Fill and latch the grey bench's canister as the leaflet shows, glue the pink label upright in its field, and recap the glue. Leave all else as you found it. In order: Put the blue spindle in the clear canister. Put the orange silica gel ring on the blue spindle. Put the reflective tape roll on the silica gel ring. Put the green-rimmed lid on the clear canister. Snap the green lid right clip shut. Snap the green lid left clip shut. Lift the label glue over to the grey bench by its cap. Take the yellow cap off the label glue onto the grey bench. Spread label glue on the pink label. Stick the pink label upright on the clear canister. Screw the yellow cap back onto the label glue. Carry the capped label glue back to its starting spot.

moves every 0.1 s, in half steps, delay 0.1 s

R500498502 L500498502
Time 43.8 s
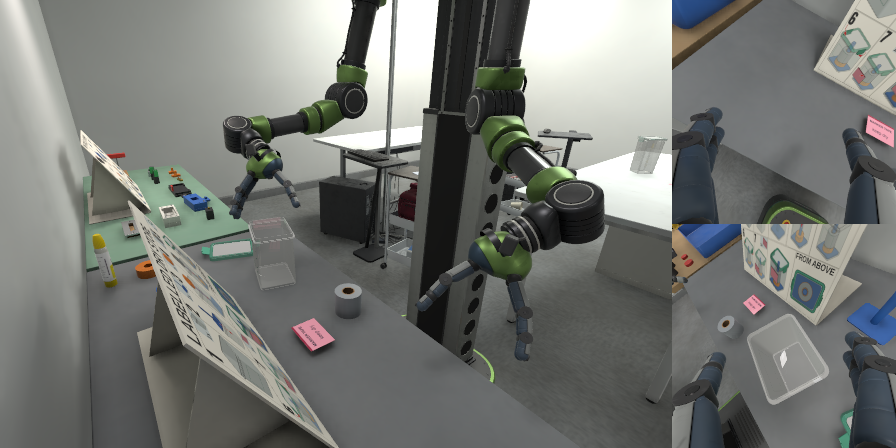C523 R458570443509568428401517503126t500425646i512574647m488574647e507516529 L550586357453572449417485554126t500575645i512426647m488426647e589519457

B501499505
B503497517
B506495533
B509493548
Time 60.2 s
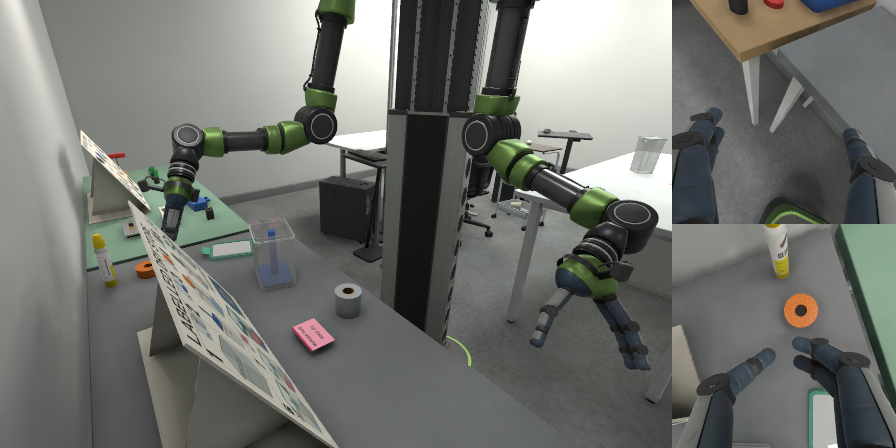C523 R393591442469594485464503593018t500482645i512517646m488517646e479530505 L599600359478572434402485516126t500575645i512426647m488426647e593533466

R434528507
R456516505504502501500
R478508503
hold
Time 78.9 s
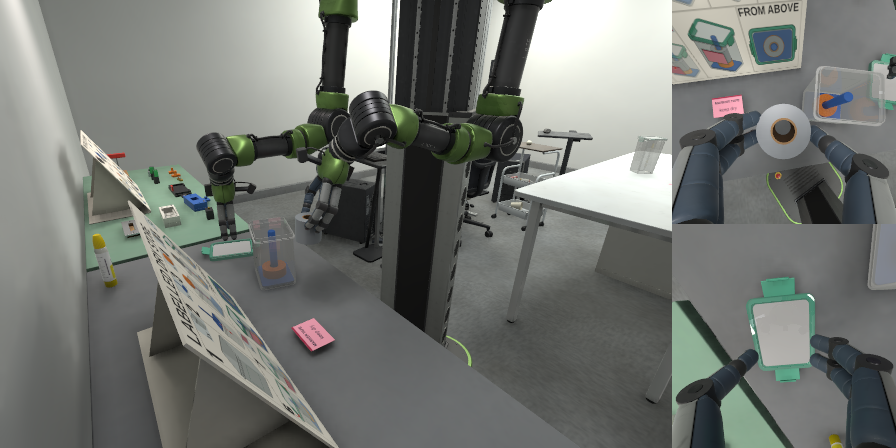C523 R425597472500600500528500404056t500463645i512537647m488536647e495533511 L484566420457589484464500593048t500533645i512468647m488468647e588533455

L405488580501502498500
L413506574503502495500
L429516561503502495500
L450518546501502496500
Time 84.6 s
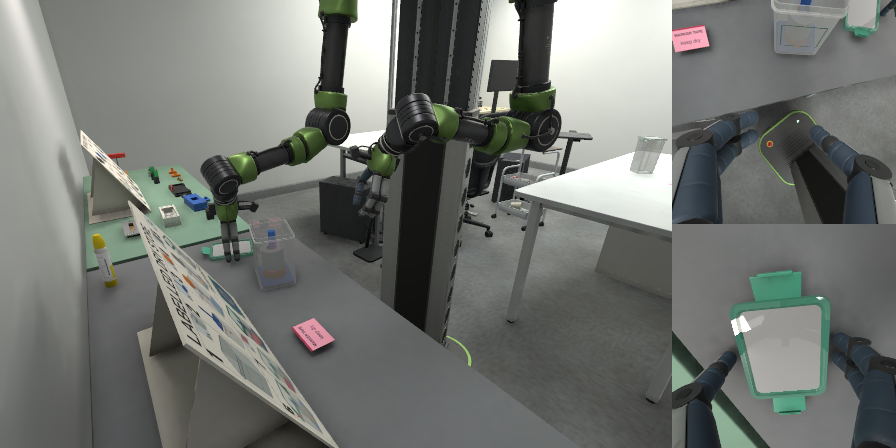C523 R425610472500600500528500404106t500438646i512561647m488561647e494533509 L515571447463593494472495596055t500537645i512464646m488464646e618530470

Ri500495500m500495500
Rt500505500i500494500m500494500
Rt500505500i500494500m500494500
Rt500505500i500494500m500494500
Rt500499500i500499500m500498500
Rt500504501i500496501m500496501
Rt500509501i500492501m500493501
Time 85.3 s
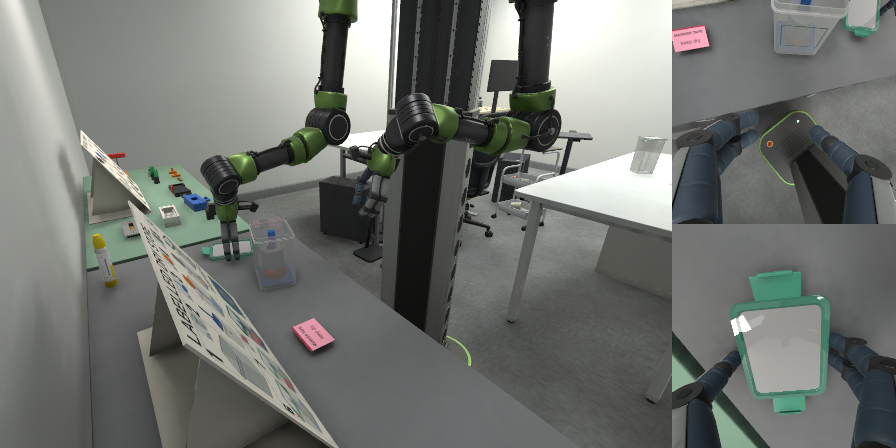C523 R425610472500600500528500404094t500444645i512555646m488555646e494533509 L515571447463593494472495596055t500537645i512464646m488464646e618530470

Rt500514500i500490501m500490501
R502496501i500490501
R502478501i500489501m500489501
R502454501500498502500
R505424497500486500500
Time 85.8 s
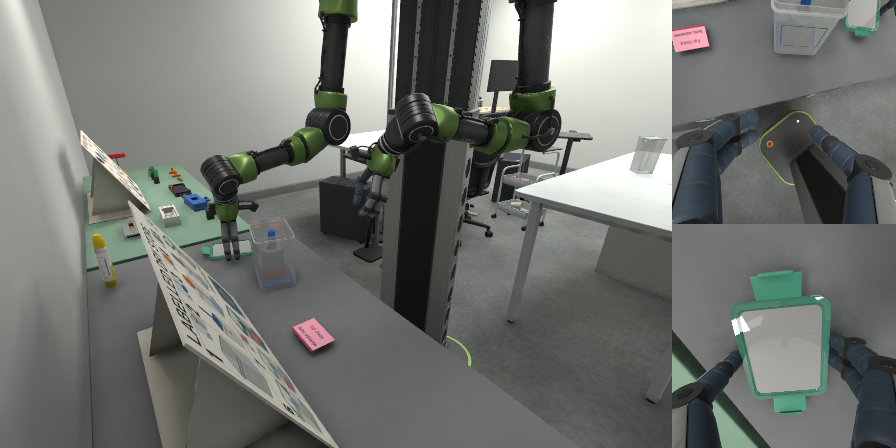C523 R425610472500600500528500404091t500447645i512554646m488554646e494533510 L515571447463593494472495596055t500537645i512464646m488464646e618530470

R512400489498474500500
R519384479498460499500
R528378470498454499500
R536378464498450499500
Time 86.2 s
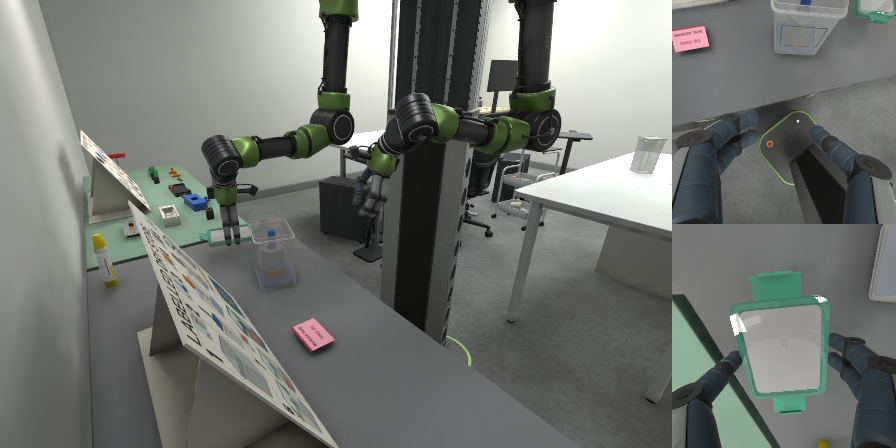C523 R427594470500600499541499409091t500446645i512554647m488554647e498533513 L515571447463593494472495596055t500537645i512464646m488464646e618530470

R543382456498450500500
R553396447496448501500
R560412437496448501500
R574436425498448500500
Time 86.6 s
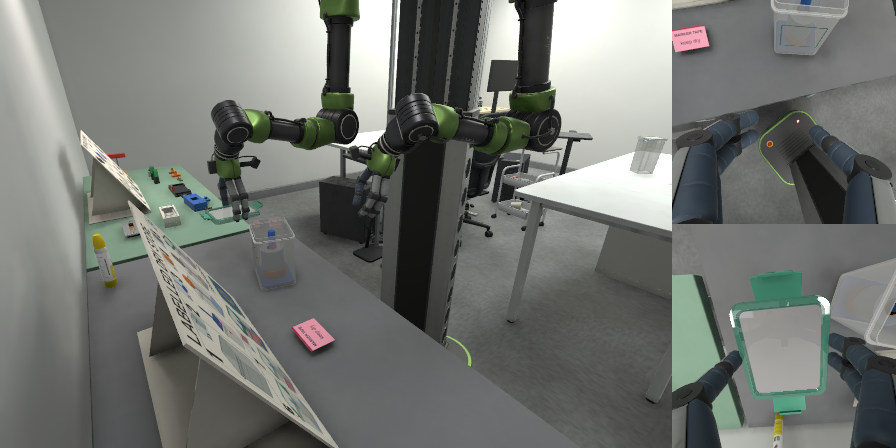C523 R434576463500600498565498424091t500446645i512554647m488554647e501533515 L515571447463593494472495596055t500537645i512464646m488464646e618530470

R586458416499450502500
R596476407500450502500
R601488404500450502500
R601498408502456500500
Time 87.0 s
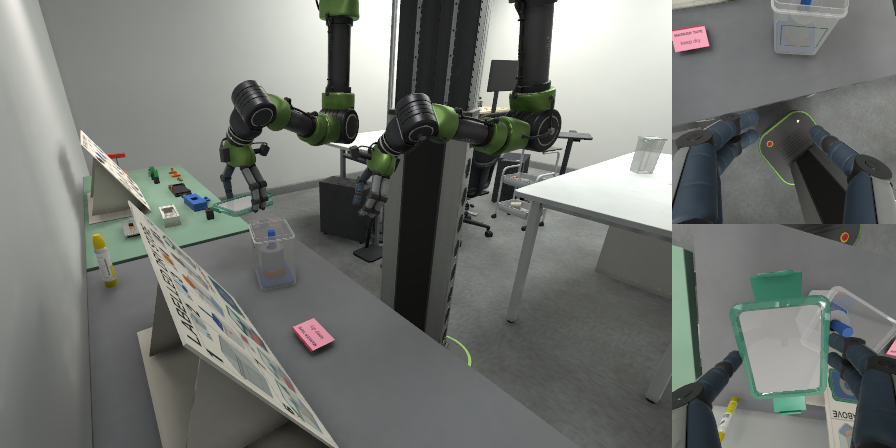C523 R447569449499600498583499445091t500446645i512554647m488554647e501533514 L515571447463593494472495596055t500537645i512464646m488464646e618530470

R593506419504462499500
R573512436504472499500
R553512456502476500500
R530510474500468498500
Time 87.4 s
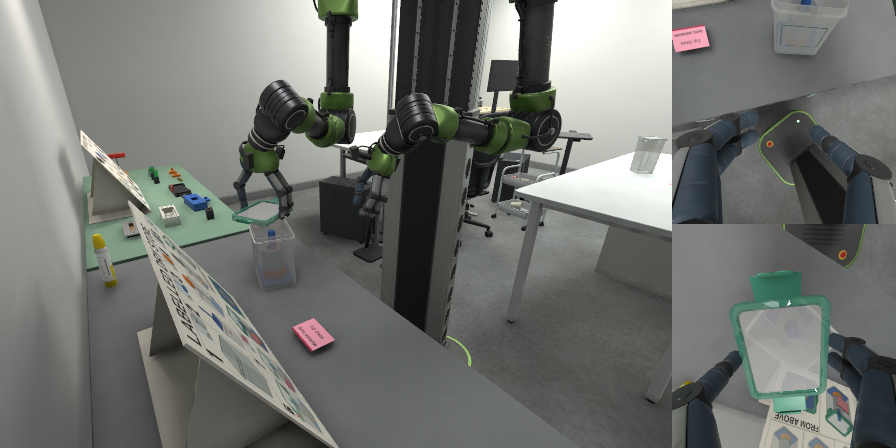C523 R460570436499600500593501463091t500446645i512554647m488554647e500533510 L515571447463593494472495596055t500537645i512464646m488464646e618530470

R516504490500452498500
R506502499500428498500
R502500501500412500500
R500500502500410500500
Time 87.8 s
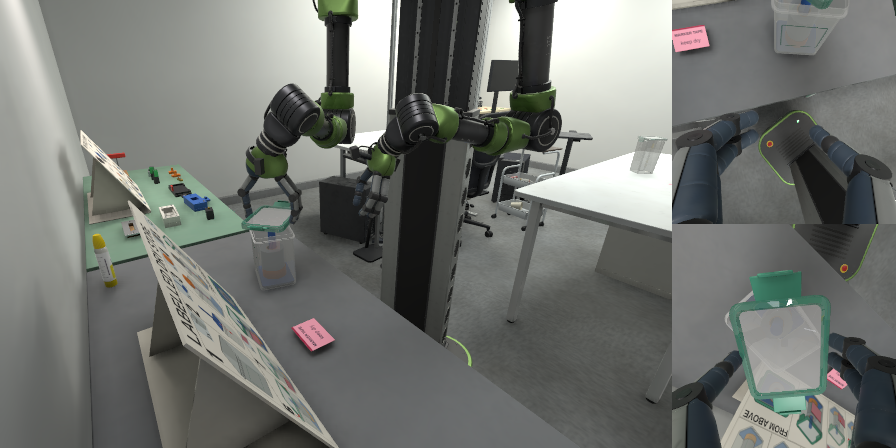C523 R463571434500600501600500491091t500446645i512554647m488554647e501533515 L515571447463593494472495596055t500537645i512464646m488464646e618530470

R500498502498420500500
R500498502498444500500
R500498502498468500500
hold
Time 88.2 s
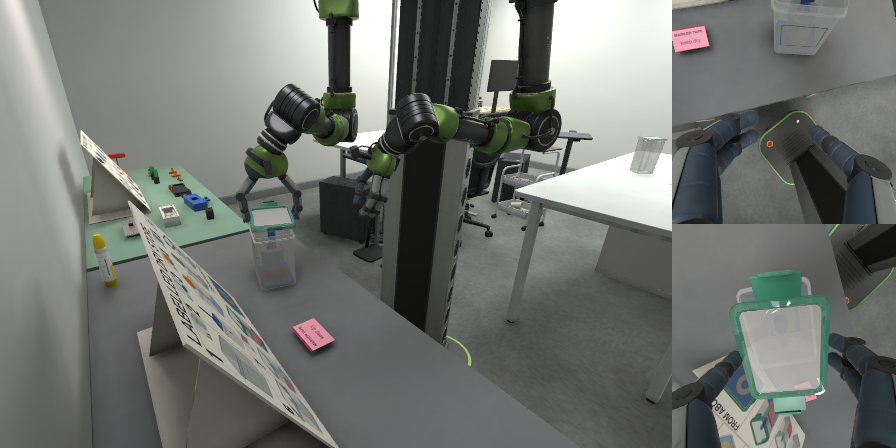C523 R463571434500600501596500529091t500446645i512554647m488554647e502533520 L515571447463593494472495596055t500537645i512464646m488464646e618530470

hold
hold
hold
hold
R496508516
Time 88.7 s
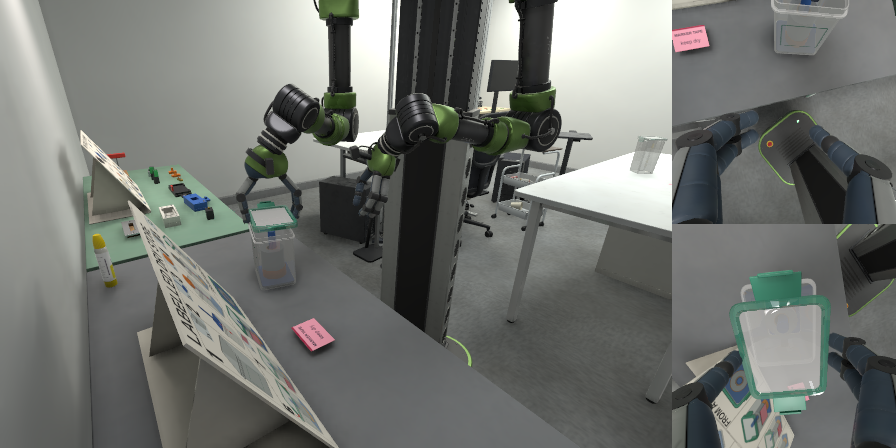C523 R463571434500600500594500535091t500446645i512554647m488554647e503533521 L515571447463593494472495596055t500537645i512464646m488464646e618530470

R490518527500500498500
R489526530
R491526523
R495526514
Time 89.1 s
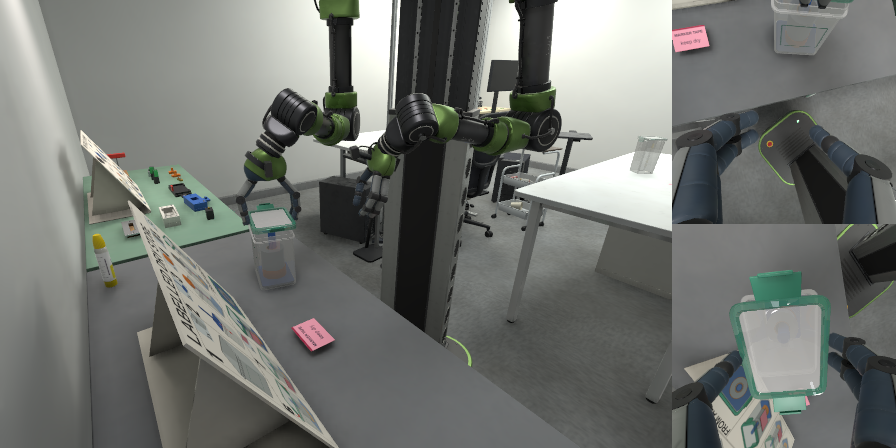C523 R461574437501600500594499535091t500446645i512554647m488554647e504533524 L515571447463593494472495596055t500537645i512464646m488464646e618530470

R500522506
R500518502
R500516502
hold
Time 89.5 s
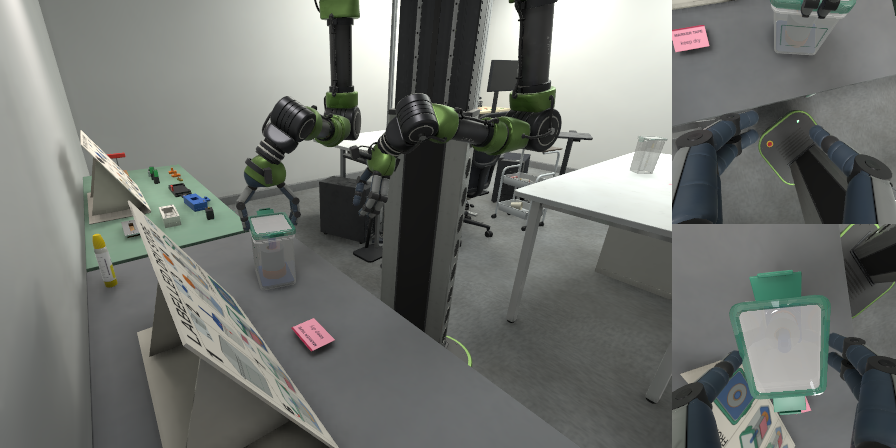C523 R461578438501600500594499535091t500446645i512554647m488554647e504533525 L515571447463593494472495596055t500537645i512464646m488464646e618530470

R500506502
hold
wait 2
Rt500506500i500495500m500495500 Lt500509500i500492500m500491500
Rt500501500i500500501m500500501 Lt500517500i500483500m500483500
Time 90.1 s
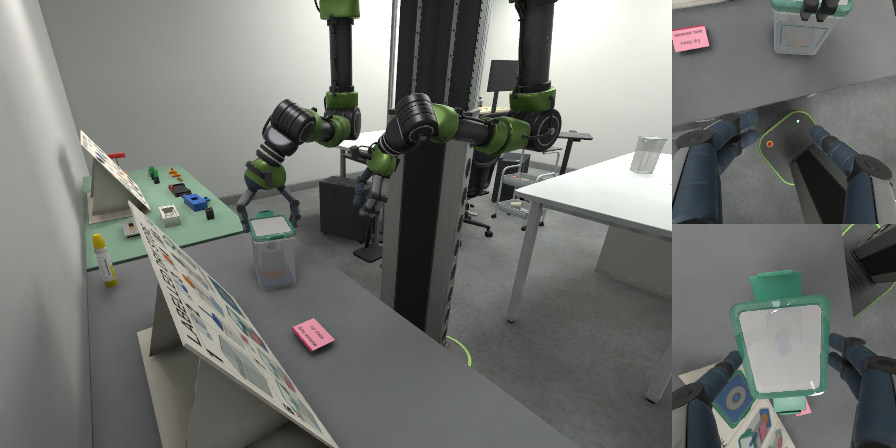C523 R461578438501600500594499535091t500446645i512554647m488554647e504533525 L515571447463593494472495596056t500537645i512464647m488464647e618530470

Rt500499500i500502500m500502500 Lt500524500i500476500m500476500
Rt500497500i500503500m500503500 Lt500526500i500473500m500473500
Rt500496500i500503500m500503500 Lt500520501
Rt500494500i500505500m500505500 Li500487500m500487500
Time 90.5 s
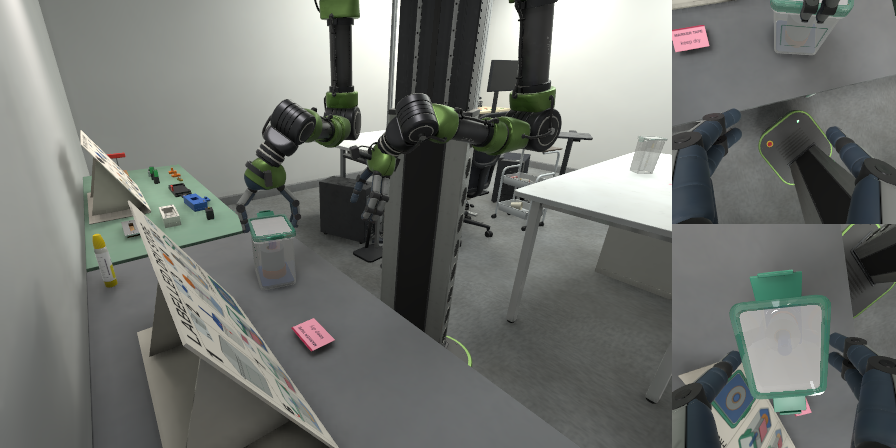C523 R461578438501600500594499535095t500444645i512556647m488556647e504533525 L515571447463593494472495596103t500560646i512441647m488441647e618530470

Ri500503500m500503500 Lt500507499i500492499m500493499
Lt500504499
Rt500499500 Li500498500m500498500
hold
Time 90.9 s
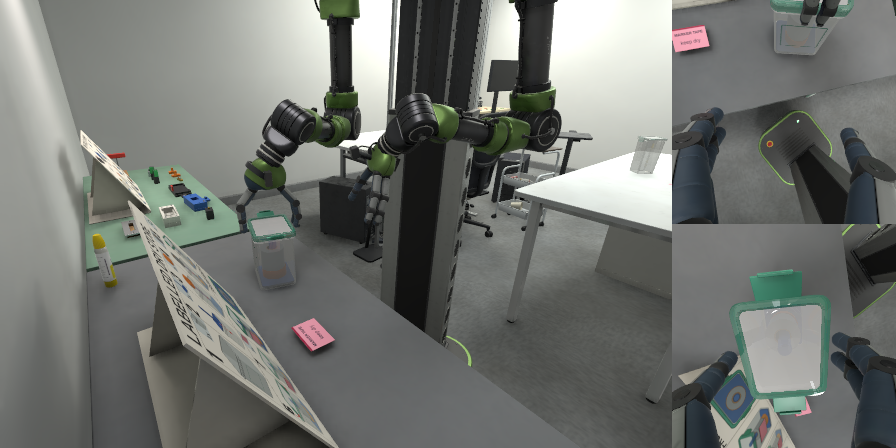C523 R461578438501600500594499535104t500439645i512560647m488560647e504533525 L515571447463593494472495596126t500574646i512426646m488427646e618530470

R502488501 L492498500
R502468501 L472496497
R494450501496504501500 L444492491500498498500
R481442499491510504500 L414488485
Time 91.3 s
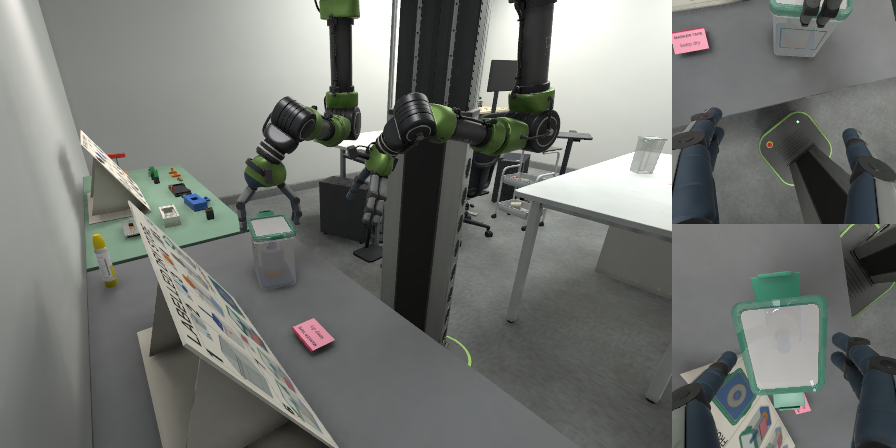C523 R461575438501600500594500534104t500439645i512560647m488560647e504533525 L512571446464593494472495596126t500575645i512426647m488426647e615531468

R451446496484516508500 L390484481501498496500
R418452492476522512500 L377484480500498494500
R386462490473526515500 L370484477501496487500
R367474488471526518500 L367486478503496481500
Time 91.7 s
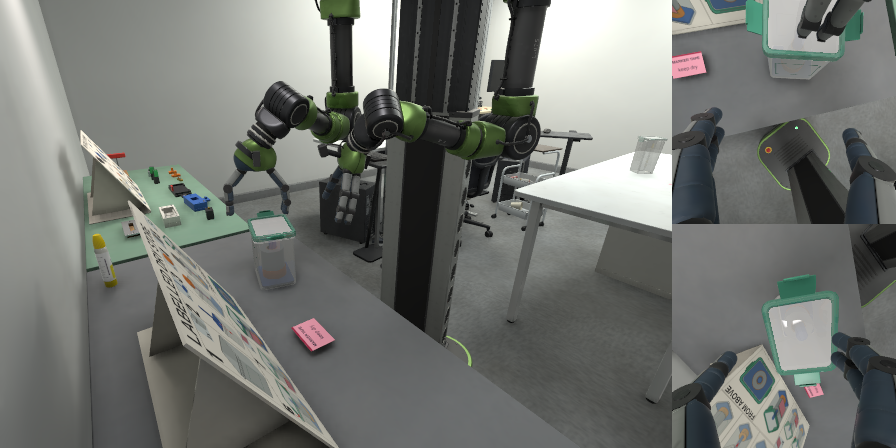C523 R450567437495599489597508524104t500439645i512560647m488560647e505533524 L494569443467594494470496595126t500575645i512426647m488426647e596533460

R358488487475526517500 L367488480506496474500
R356498487479524516500 L371492481508496465500
R354506486485524512500 L384498482507496463500
R354510486488524509500 L400506486508496465500
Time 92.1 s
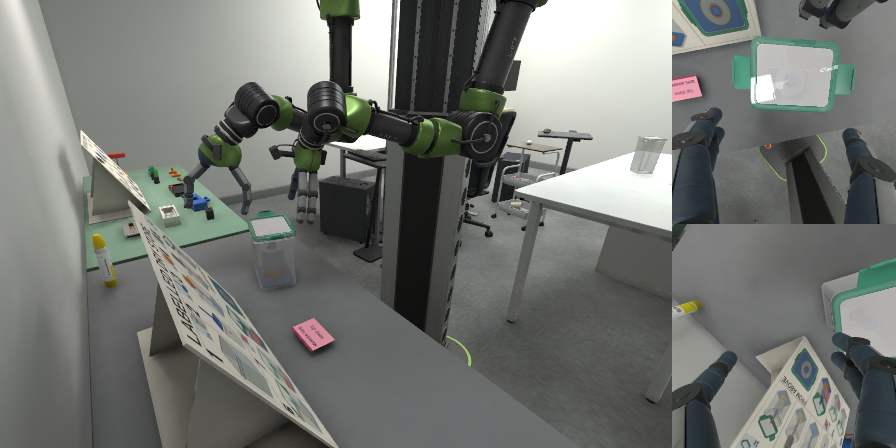C523 R427566434485597478598517509104t500439645i512560647m488560647e502533517 L473568440484599496468498595126t500575645i512426647m488426647e569528451

R354512486495522503500 L423512489507496469500
R354510486500522500500 L445514493507496478500
R356510485507520494500 L466510496505498486500
R356510485512520489500 L483504498502498493500
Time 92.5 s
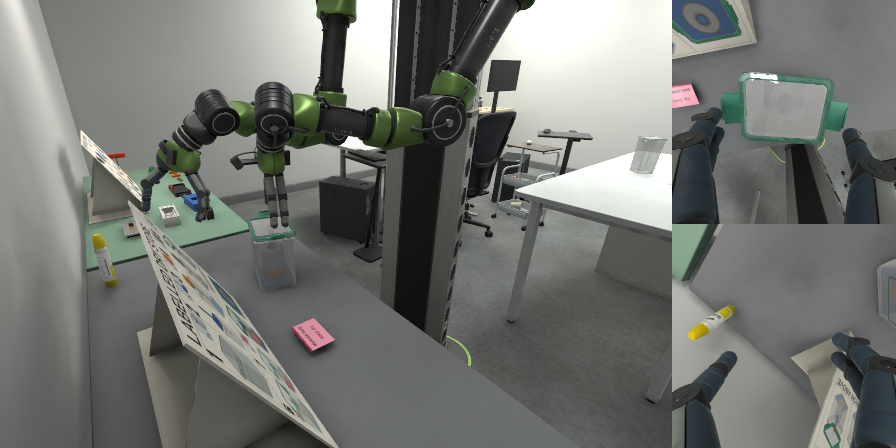C523 R403568432482596479598517497104t500439645i512560647m488560647e490532504 L462570438499600500466500594126t500575645i512426647m488426647e552521446

R354510486517518485500 L496500499
R352508486520518482500
R358506487522516480500
R369502490522514480500
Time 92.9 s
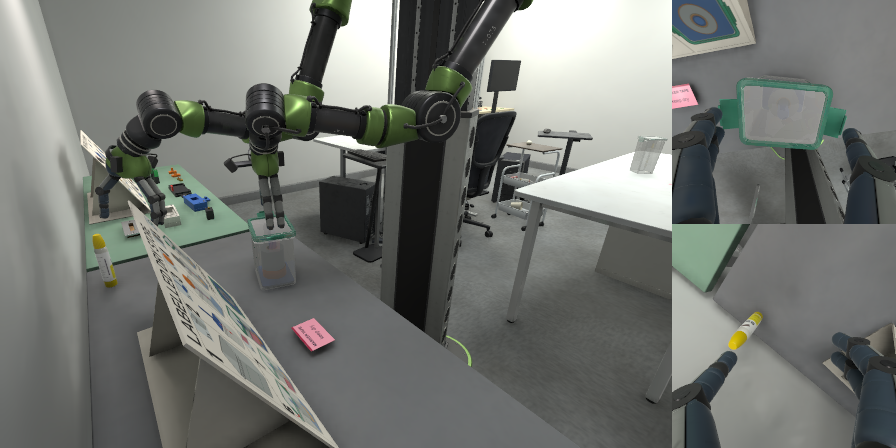C523 R383570430489599488599510489104t500439645i512560647m488560647e475526493 L461571438500600500465500594126t500575645i512426647m488426647e550520446

R393500494518512483500
R423496497514508488500
R452496500508506492500
hold
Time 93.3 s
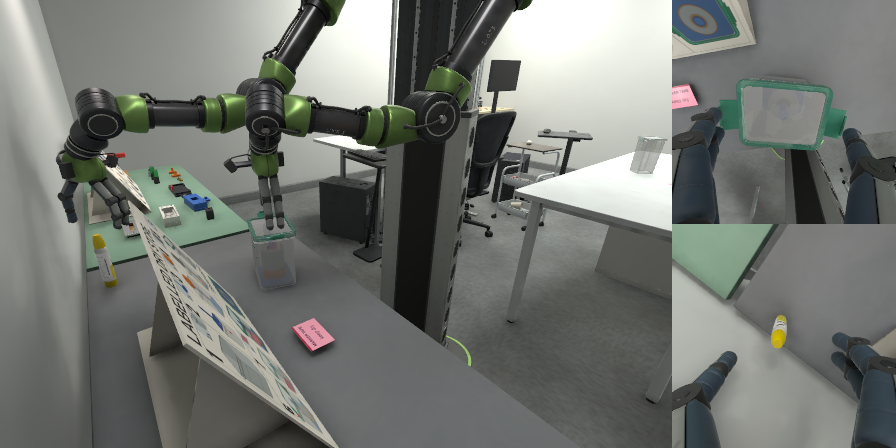C523 R366571429499600499599501484104t500439645i512560647m488560647e455513480 L461571438500600500465500594126t500575645i512426647m488426647e550520446

R492496502
hold
hold
hold
L502514500
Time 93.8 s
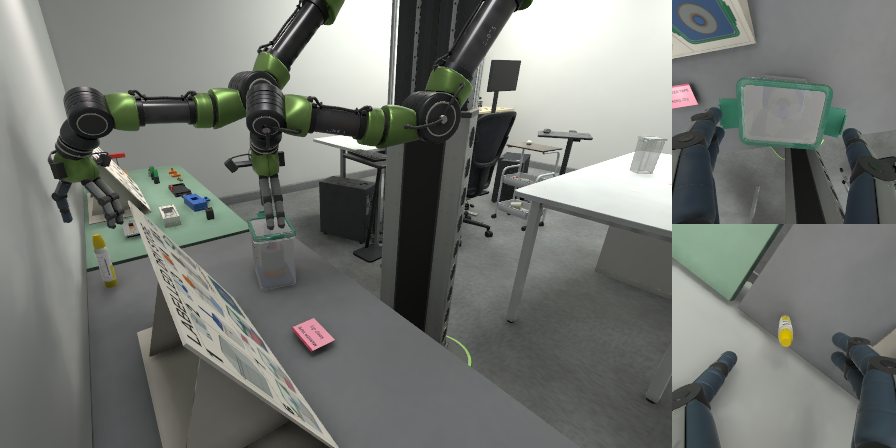C523 R364571429500600500599500483104t500439645i512560647m488560647e451509478 L461571438500600500465500594126t500575645i512426647m488426647e550520446

L501528498
L501538498
L502538500
L502536500
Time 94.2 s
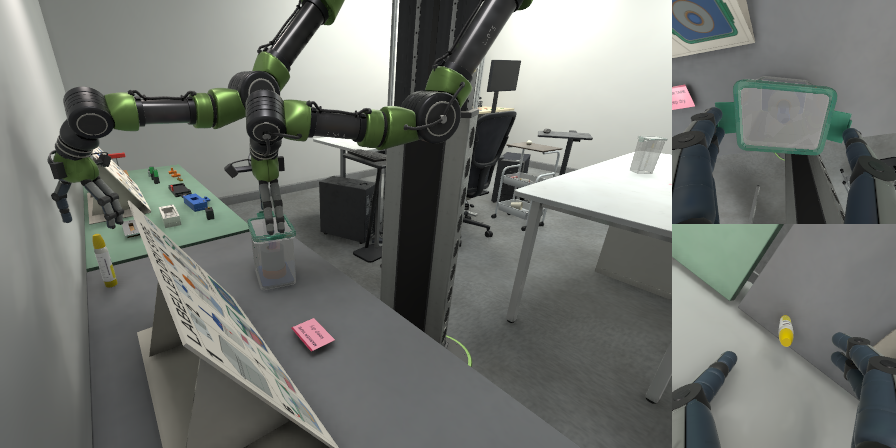C523 R364571429500600500599500483104t500439645i512560647m488560647e451509478 L461575438500600500465500594126t500575645i512426647m488426647e550520446

L504534501
L504532501
L502528501
L502506501
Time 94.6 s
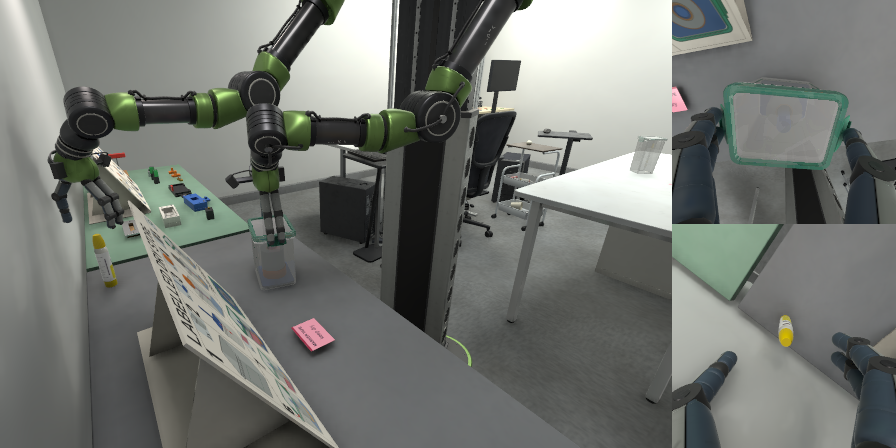C523 R364571429500600500599500483104t500439645i512560647m488560647e451509478 L461580438500600500465500594126t500575645i512426647m488426647e550520446

L502480501
L502454501
L504442501
L502444501
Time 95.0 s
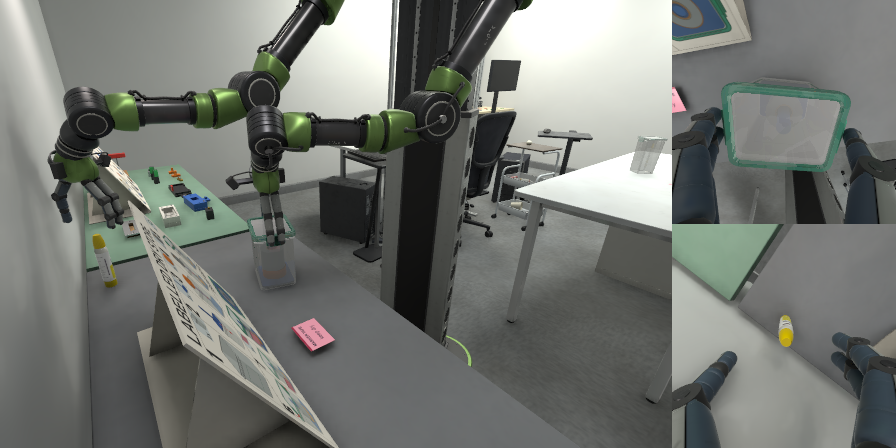C523 R364571429500600500599500483104t500439645i512560647m488560647e451509478 L461579438500600500465500594126t500575645i512426647m488426647e550520446

L502456501
L502472500
hold
hold
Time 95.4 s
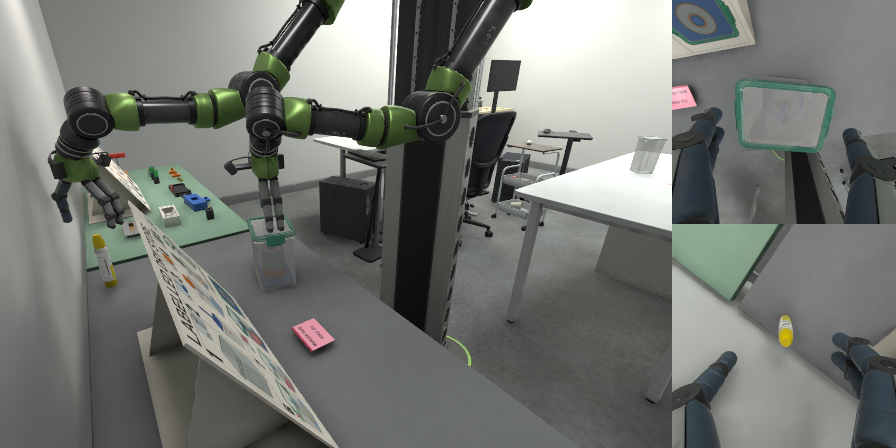C523 R364571429500600500599500483104t500439645i512560647m488560647e451509478 L461571438500600500465500594126t500575645i512426647m488426647e550520446

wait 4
L504498501
hold
hold
hold
R504518501t500505500i500496500m500496500
R504538501t500513500i500488500m500488500
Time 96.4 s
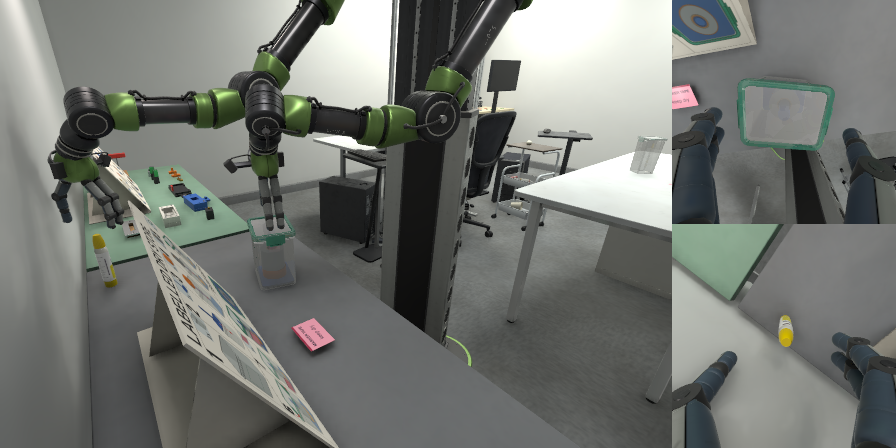C523 R364571429500600500599500483104t500439645i512560647m488560647e451509478 L461571438500600500465500594126t500575645i512426647m488426647e550520446

R504556501t500513500
R504558501t500513500i500488500m500488500
R504550501t500513500i500488500m500488500
R504538501t500513500i500488500m500488500
